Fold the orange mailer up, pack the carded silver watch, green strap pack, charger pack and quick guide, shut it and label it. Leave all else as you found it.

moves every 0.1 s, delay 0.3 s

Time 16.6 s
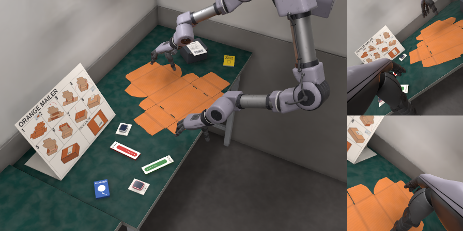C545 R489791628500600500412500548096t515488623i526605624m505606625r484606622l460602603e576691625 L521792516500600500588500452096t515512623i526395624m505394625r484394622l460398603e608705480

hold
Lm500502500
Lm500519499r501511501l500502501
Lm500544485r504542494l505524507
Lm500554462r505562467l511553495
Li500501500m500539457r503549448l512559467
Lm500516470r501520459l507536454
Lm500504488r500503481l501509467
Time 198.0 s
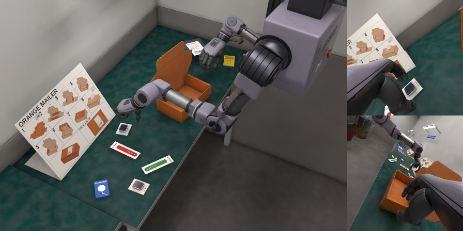C545 R547794627487599489426483435036t515521624i523572625m505572625r487572621l466573609e631764602 L449812558500600502593501464058t515490624i524416625m505417625r489460566l473462560e543761510

hold
L499501499
hold
hold
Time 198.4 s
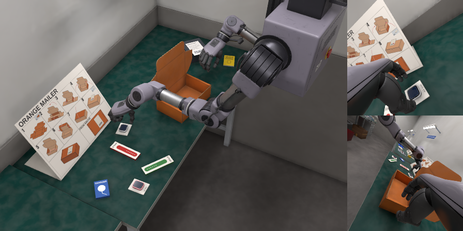C545 R547794627487599488426483435036t515521624i523572625m505572625r487572621l466573609e631764602 L444814558500600500597500474058t515490624i524416625m505417625r489460566l473462560e538759512

L499515500
L498529500
L498529500
L498519500
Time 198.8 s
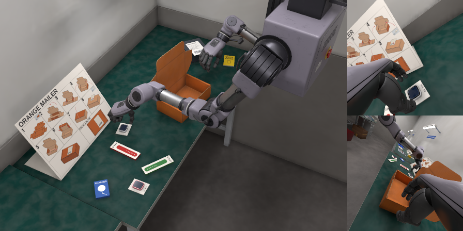C545 R547794627487599488426483435036t515521624i523572625m505572625r487572621l466573609e631764602 L444816558500600500597500474058t515490624i524416625m505417625r489460566l473462560e538758512

L499509500
hold
hold
Lt500498500i500502500m500502500
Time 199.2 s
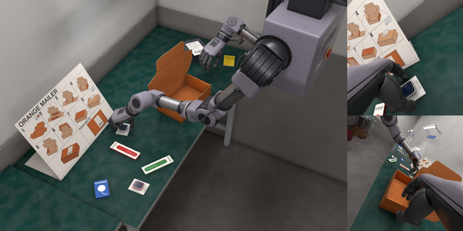C545 R547794627487599488426483435036t515521624i523572625m505572625r487572621l466573609e631764602 L443825558500600500597500474058t515490624i524416625m505417625r489460566l473462560e535757513

Lt500495500i500505500m500505500
Lt500495500m500505500
Lt500495500i500505500m500505500
Lt500496500i500505500m500505500
Lt500496500i500505500m500505500
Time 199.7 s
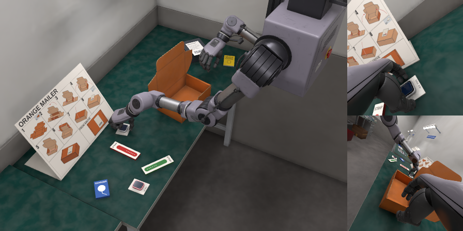C545 R547794627487599488426483435036t515521624i523572625m505572625r487572621l466573609e631764602 L443825558500600500597500474050t515486624i523420625m505421626r489460566l473462560e535757513

Lt500496500i500505500m500505500
Lt500496500i499505500m500506500
Lt500496500i499505500m500506500
Lt500501500i499505500m500500499
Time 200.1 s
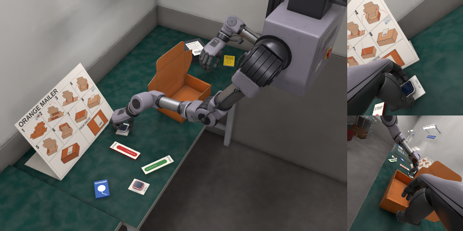C545 R547794627487599488426483435036t515521624i523572625m505572625r487572621l466573609e631764602 L443825558500600500597500474038t515481624i523427625m505428626r489460566l473462560e535757513

Li499506500
Lt500496499i500502499m500503499
Lt501488498i500503499m500507499r500500498l500500498
Lt501481496i500506498m500509498r500500497
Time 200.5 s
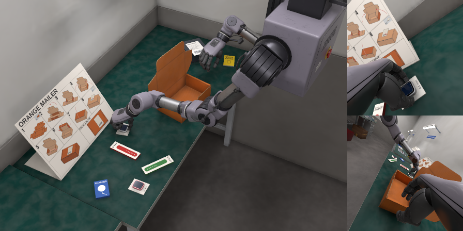C545 R547794627487599488426483435036t515521624i523572625m505572625r487572621l466573609e631764602 L443825558500600500597500474036t515482625i522432626m505429625r489460566l473462560e535757513

L500499500t501481496i499508498m500509497r500500497l500500497
L500490500r500500497
L500479500r500500497l500500498
L500466500r500500497l500500498
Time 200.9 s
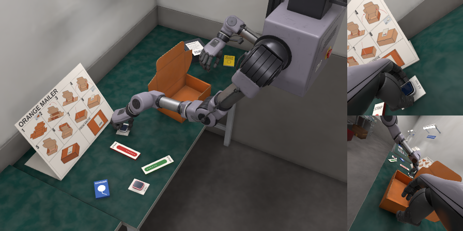C545 R547794627487599488426483435036t515521624i523572625m505572625r487572621l466573609e631764602 L443825558500600500597500474033t515479624i522432625m505430625r489460563l473462557e535757513

L500458500r500500497l500500498
L500455500
L500458500m500510497r500499497l500499498
L500472501
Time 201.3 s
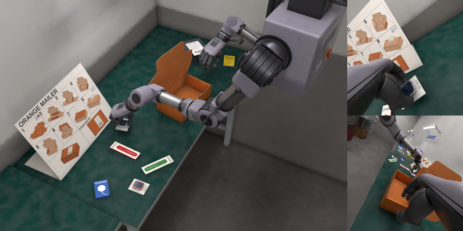C545 R547794627487598488426483435036t515521624i523572625m505572625r487572621l466573609e631764602 L443812558499600500597501474033t515479624i522432625m505431625r489460560l473462555e538758512

L500486501
L500496500t502482496r500499499l500499498
hold
hold
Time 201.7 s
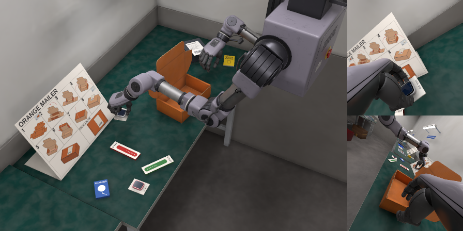C545 R547794627487598488426483435036t515521624i523572625m505572625r487572621l466573609e631764602 L443800558499600500597501474033t515479624i522432625m505431625r488459557l473461553e538758513

hold
R505501501500508500500 L519498488501507502500
R509501502500515501500 L538497475502514504500
R515503501500518501500 L550499466503517505500
R514502501500519501500 L549498467503517504500
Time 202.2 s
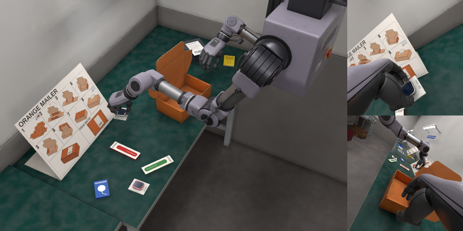C545 R547794627487598489426483435036t515521624i523572625m505572625r487572621l466573609e632764601 L443800558499600500596501473033t515479624i522432625m505431625r488458556l472460551e541760511

R510501503500519501500 L545496469503517504500
R510501503500518501500 L545496469503517505500
R512502502500518500500 L547497468503517505500
R513501501500518500500 L546497468503517504500
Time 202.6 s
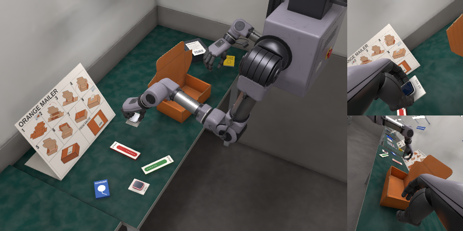C545 R552795628484598492411482457036t515521624i523572625m505572625r487573621l466573609e645764597 L463798545493600505587509451033t515479624i522432625m505431625r488458556l472460551e560767493

R511501502501518501500 L545497468503517504500
R511501502501518501500 L542497470503516504500
R511501502500518501500 L528499481503511502500
R511501502500518501500
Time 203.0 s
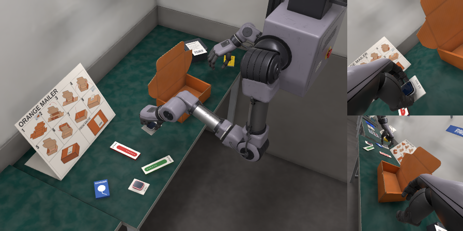C545 R557795630482598497403481482036t515521624i523572625m505572625r487573621l466573609e655763591 L481797532487599512572517432033t515479624i522432625m505431625r488458556l472460551e576766469

R510501503501519501500 L500499501
R511501503500518500500
R511501501500517500500
R510501502501516500500
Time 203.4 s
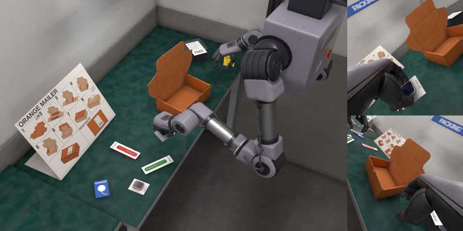C545 R561795631480598502402480508036t515521624i523572625m505572625r487573621l466573609e659763580 L491796526486598516562521424033t515479624i522432625m505431625r488458556l472460551e580762458

R506501501501511500500
R502501500500505500500
hold
hold
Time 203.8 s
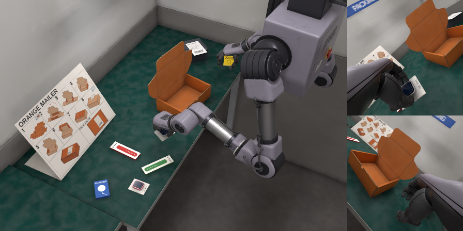C545 R566796632480598507407479532036t515521624i523572625m505572625r487573621l466573609e660762571 L491796526487598516562521424033t515479624i522432625m505431625r488458556l472460551e580762457

R500500500
hold
hold
B496495494
B489485485
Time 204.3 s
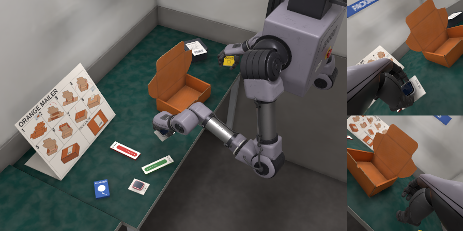C545 R566796632481598507408479534036t515521624i523572625m505572625r487573621l466573609e659763570 L491796526487598516562521424033t515479624i522432625m505431625r488458556l472460551e580762457

B480474473
L505502502 B473465464
B467458457
B463453451
B461451447
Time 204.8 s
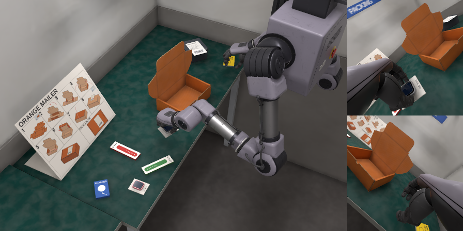C545 R581796636481598508410479539036t515521624i523572625m505572625r487573621l466573609e674763570 L500796535488598517558521421033t515479624i522432625m505431625r488458556l472460551e587762463

B460450447
B461451448
B463455452
B469462459
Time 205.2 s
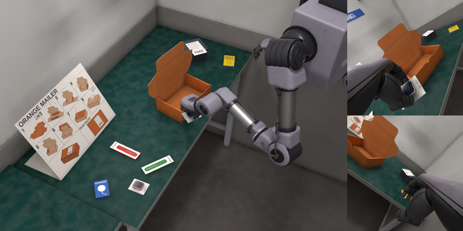C545 R622796645482598511417479551036t515521624i523572625m505572625r487573621l466573609e706763565 L527796557490598519546521414033t515479624i522432625m505431625r488458556l472460551e603763473

B475469466
B484478477
B492489488
R497500500
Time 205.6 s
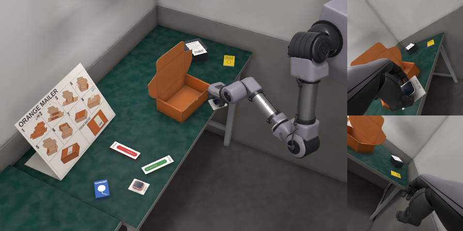C545 R661796648484598513424479562036t515521624i523572625m505572625r487573621l466573609e731762558 L555796573493598520534521408033t515479624i522432625m505431625r488458556l472460551e618763479

hold
Lt501482496m500510496r500499500l500499500
hold
hold
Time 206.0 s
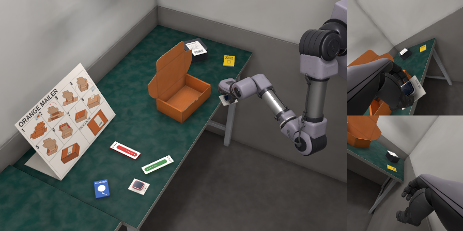C545 R670796648484598514427479565036t515521624i523572625m505572625r487573621l466573609e735762556 L562796576493598520531521407033t515479624i522432625m505431625r488458556l472460551e620762480

hold
L498500502500499500500
L487501515498493498500
L474503528496487497500
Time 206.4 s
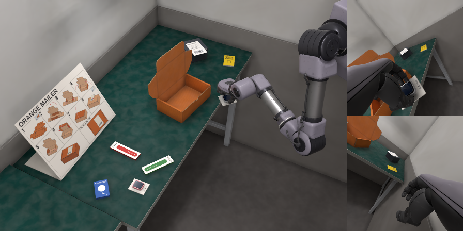C545 R670796648484598514426479564036t515521624i523572625m505572625r487573621l466573609e735763556 L561796576493598520531521407033t515479624i522432625m505431625r488457556l472460551e620762480

L467502537495484497500
L466503537495483497500
L467503535495483497500
L467503535494483497500
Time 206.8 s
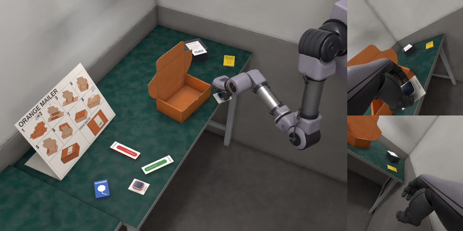C545 R670796648485598514426479565036t515521624i523572625m505572625r487573621l466573609e735763556 L553797586494599515545516412033t515479624i522432625m505431625r488457556l472460551e618767497

L467502536494483497500
L467504536495483497500
L466509535495485498500
L467515532496488499500
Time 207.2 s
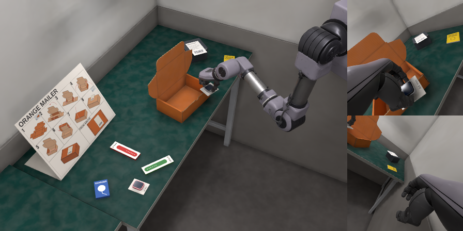C545 R670796648485598514426479565036t515521624i523572625m505572625r487573621l466573609e735763556 L539799600497600506566506425033t515479624i522432625m505431625r488457556l472460551e610767521

L474527524498492499500
L482539515
L492545505
L497542501
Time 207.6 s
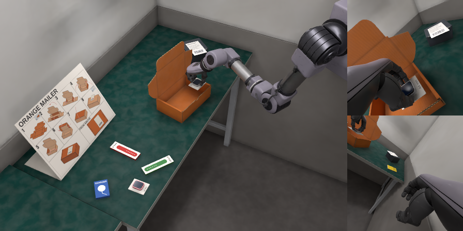C545 R670796648485598514426479564036t515521624i523572625m505572625r487573621l466573609e735763556 L526805613501600500578500438033t515479624i522432625m505431625r488457556l472460551e599762538

L500532500
L500520500500500501500t500486498i500505499m500508497
L500510500t500495499i500502499m500503499
Lt500501500i500499500m500499500
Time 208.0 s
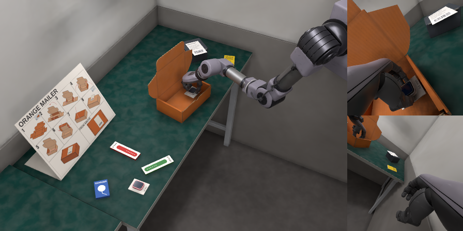C545 R670796648485598514426479564036t515521624i523572625m505572625r487573621l466573609e735763556 L524823615501600500579500438033t515479624i522432625m505431625r488457556l472460551e597760540

hold
Li500499500m500499500
Lt500501500i500499500m500499500
Lt500503500i500497500m500497500
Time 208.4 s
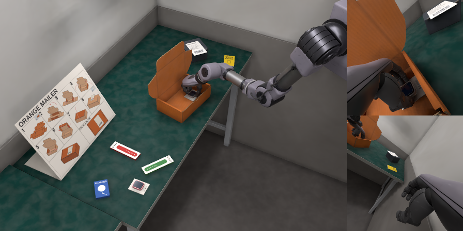C545 R670796648485598514426479564036t515521624i523572625m505572625r487573621l466573609e735763556 L524824615500600500579500438036t515482624i522431625m505430625r488457556l472460551e596760541

Lt500507500i501492500m500493500r500501503l500501502
Lt500508500i501488500m500490500r500502506l500501504
Lt500505500m500492500r500503507l500501504
Lt500501500r500501505l500501505
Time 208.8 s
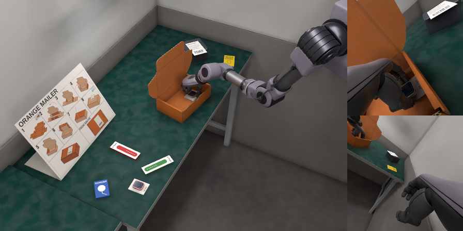C545 R670796648484598514426479564036t515521624i523572625m505572625r487573621l466573609e735763556 L524824615500600500579500438043t515485624i523427625m505426625r488457557l472460552e597760541

Lr500500504
L500497500l500501503
L500483500l500501502
L500467500
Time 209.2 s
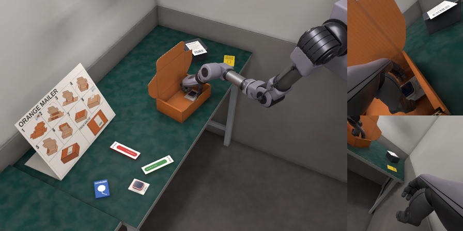C545 R670796648485598514426479564036t515521624i523572625m505572625r487573621l466573609e735763556 L524824615500600500579500438056t515489624i524418625m505418625r489460564l473461557e597760541

L501458499
L503458498
L509465493
L514470489
